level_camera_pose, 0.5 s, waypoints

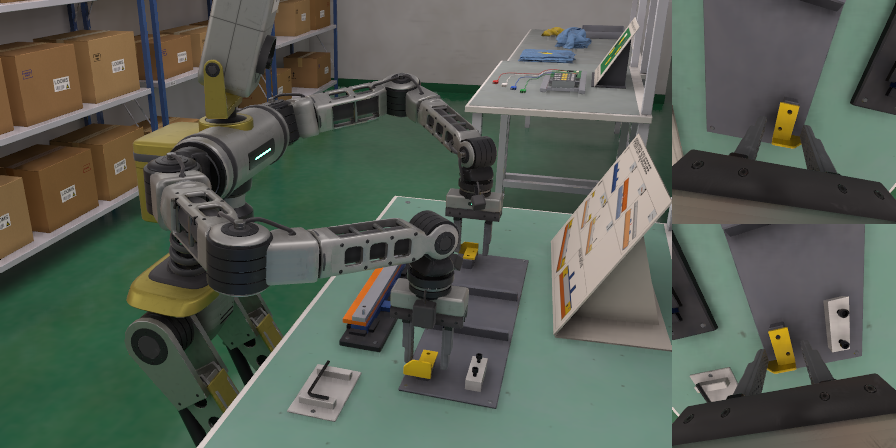R 135 612 948, 0 100 0, 94 0 -33, 46. L 279 611 1365, 0 100 0, -94 0 33, 48. Base. Camera 650, -1 38 93, 100 1 0
R534653487500600500594500467046 L570653591500600500406500533048 B500500500

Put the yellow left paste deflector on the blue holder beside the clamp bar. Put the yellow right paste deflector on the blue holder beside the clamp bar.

R534653487500600500594500467013 L570653591500600500406500533000
